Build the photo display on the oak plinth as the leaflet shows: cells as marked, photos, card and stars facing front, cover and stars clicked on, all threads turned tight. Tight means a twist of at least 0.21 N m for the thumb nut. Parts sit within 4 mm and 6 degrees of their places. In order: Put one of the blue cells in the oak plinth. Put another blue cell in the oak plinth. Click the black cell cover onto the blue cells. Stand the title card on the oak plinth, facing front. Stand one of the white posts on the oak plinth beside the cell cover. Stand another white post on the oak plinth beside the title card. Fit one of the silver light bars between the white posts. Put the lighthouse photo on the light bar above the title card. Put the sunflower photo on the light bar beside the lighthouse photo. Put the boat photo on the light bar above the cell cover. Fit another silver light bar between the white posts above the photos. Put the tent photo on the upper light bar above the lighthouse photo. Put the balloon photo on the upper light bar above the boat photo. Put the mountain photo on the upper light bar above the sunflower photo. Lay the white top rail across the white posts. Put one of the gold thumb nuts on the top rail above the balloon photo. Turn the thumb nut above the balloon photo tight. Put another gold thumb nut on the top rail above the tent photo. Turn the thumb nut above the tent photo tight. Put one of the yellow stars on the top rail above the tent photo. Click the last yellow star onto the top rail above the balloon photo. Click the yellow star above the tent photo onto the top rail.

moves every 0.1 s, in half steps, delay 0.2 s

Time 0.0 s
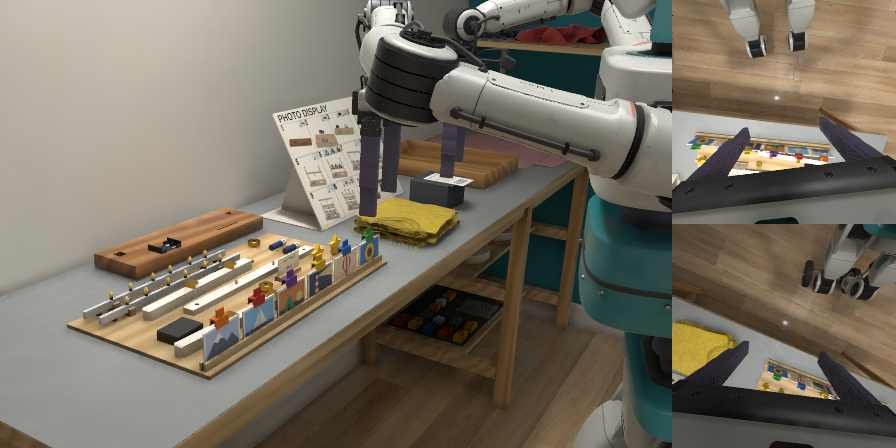C517 R561579597500600500471500404128e632495615 L521575521500600500471500404128e522518447

hold
B504500500
B513500501
B525500503
B537500505
B548500505
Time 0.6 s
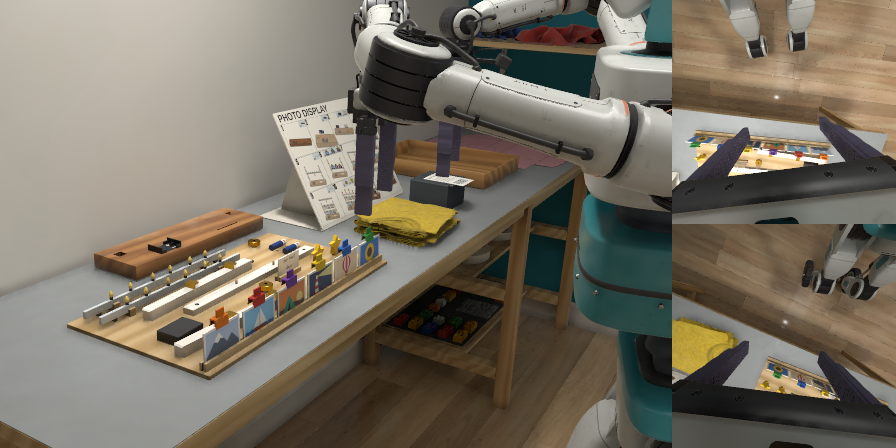C517 R557579598500600500471500404128e629495616 L517574522500600500471500404128e519518447

B555500506
B560501507
B562501507
B562500507
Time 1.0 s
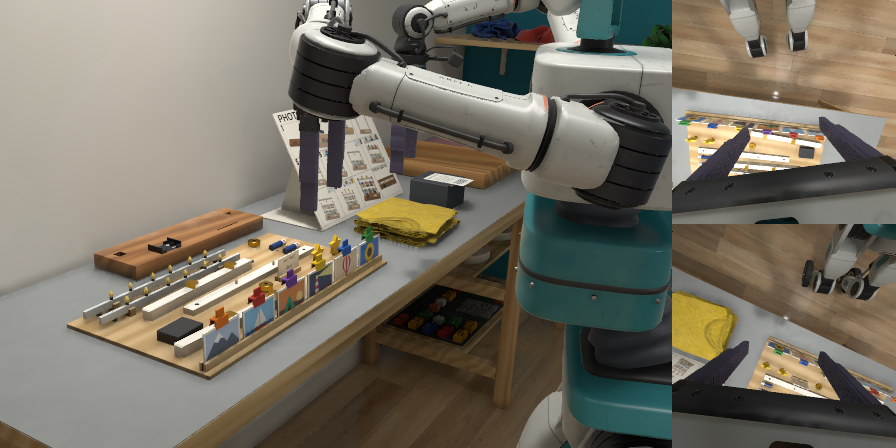C517 R530579604500600500473500404128e601495624 L492575527500600500473500404128e495518453

B558500506
B553500506
B545500505
B535500504
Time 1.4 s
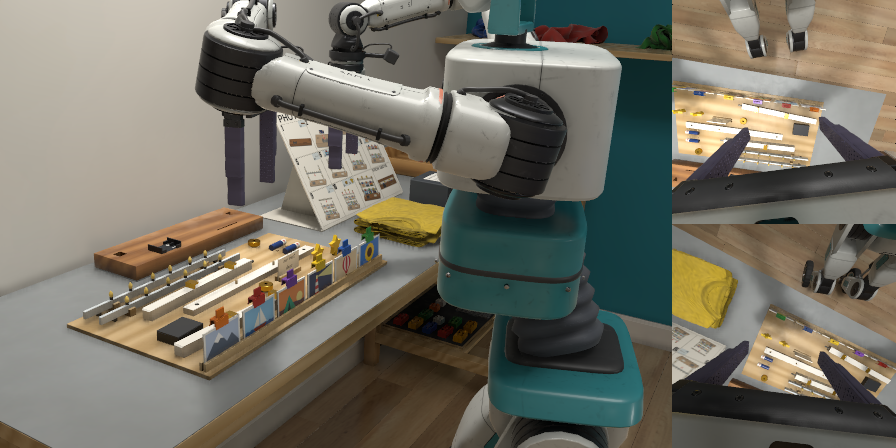C517 R506579609500600500475500403128e579495629 L469575531500600500475500403128e476518456

B523501503
B511500501
B502500503
B499500509
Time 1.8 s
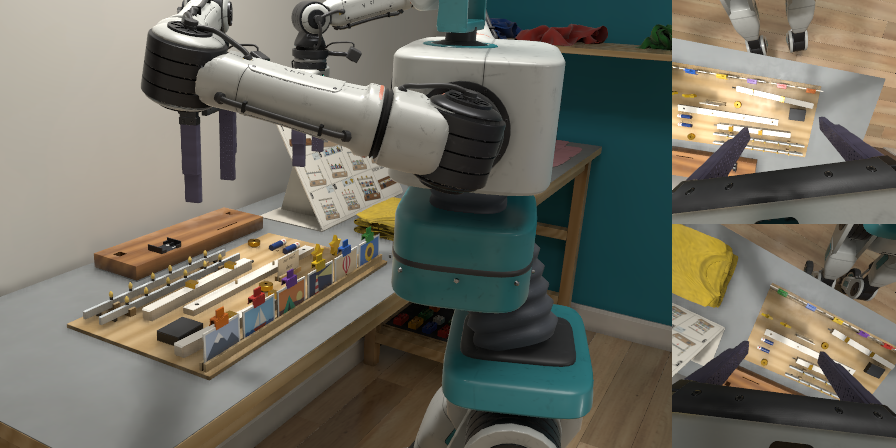C517 R491579611500600500476500403128e561495633 L454575533500600500476500403128e460518459

B499500517
B500500525
R498500499 L498500499 B501500534
B501500541
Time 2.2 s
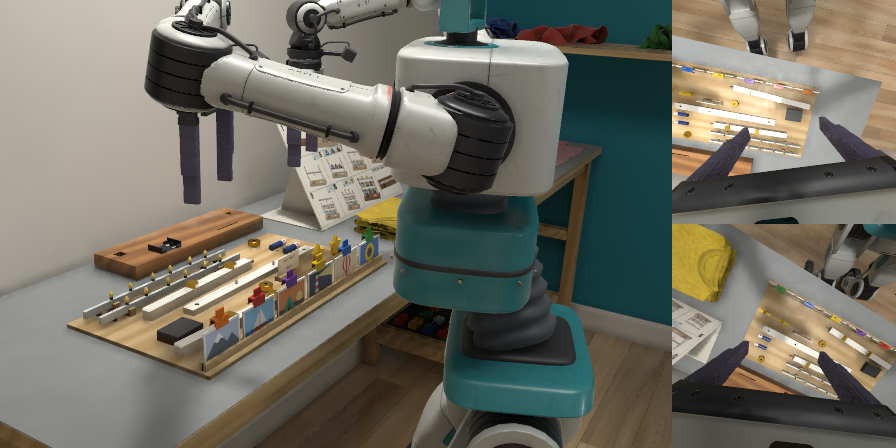C517 R486579608500600500481500402128e555495633 L454575528500600500481500402128e462518454

R498500499 L499500497 B501500548
B500500554
R498500499 B500500560
B500500565
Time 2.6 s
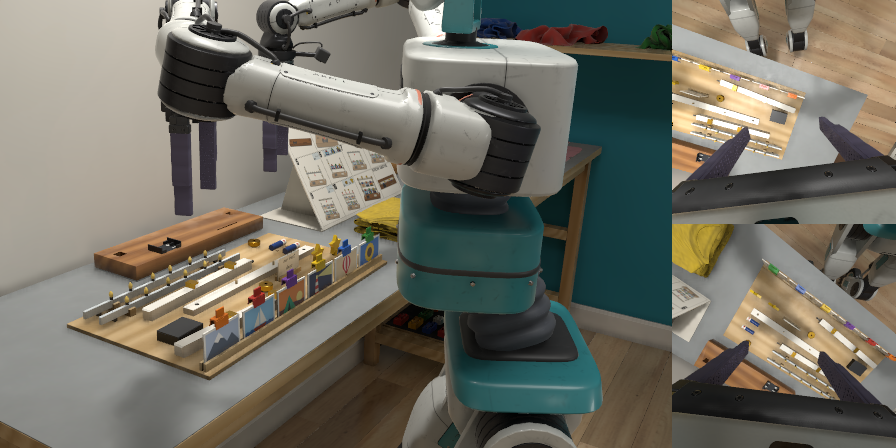C517 R472579596500600500495500400128e536495630 L452575512500600500495500400128e471518440

B500500570
B500500574
B500500577
B500500579
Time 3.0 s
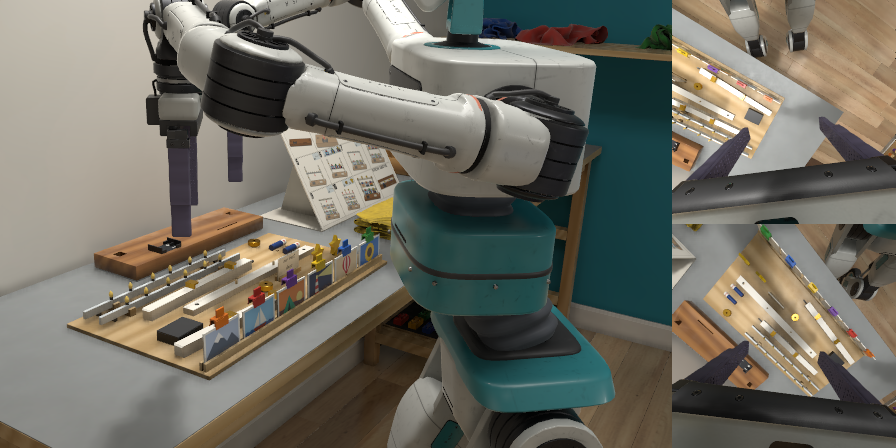C517 R455579574500600500516500401128e510495622 L453575488500600500517500401128e487518422

B500500580
L501500498 B500500581
B500500581
B500500580
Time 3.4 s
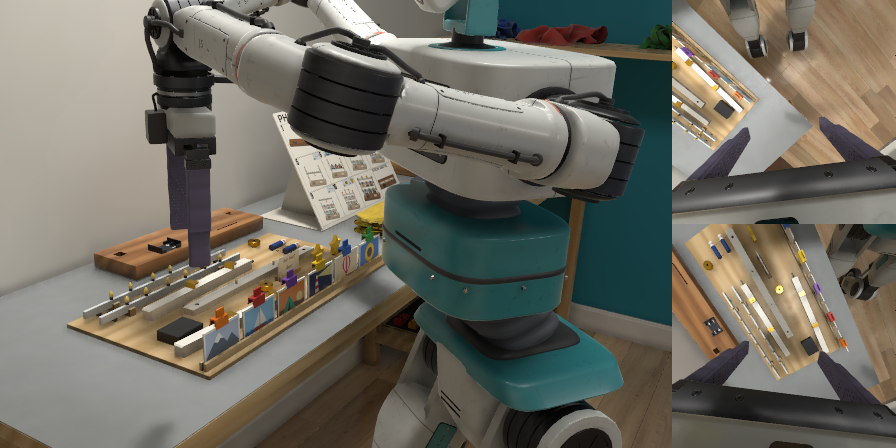C517 R442579550500600500537500407128e489494610 L459575465500600500537500407128e503518410

B500500578
B500500575
B500500571
B500500567
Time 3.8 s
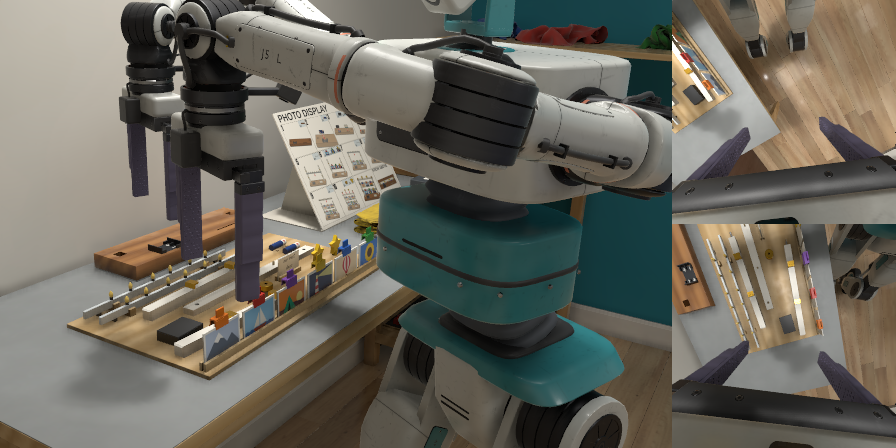C517 R435579516500600500561500421128e461494584 L474575439500600500561500421128e535518396

L499500502 B500500562
B500500556
B500500550
B500500543
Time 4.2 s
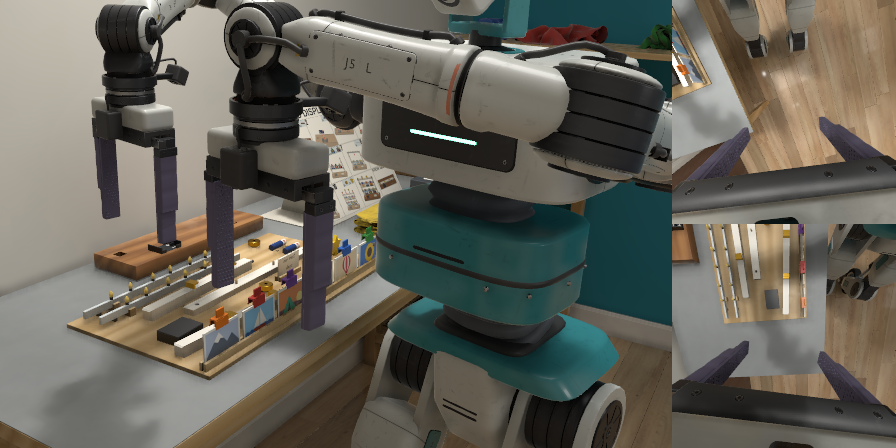C517 R435579491500600500575500434128e448494563 L488575423500600500575500434128e557518394

B500500536
B500500528
R499500502 B500500520
L497500501 B500500512
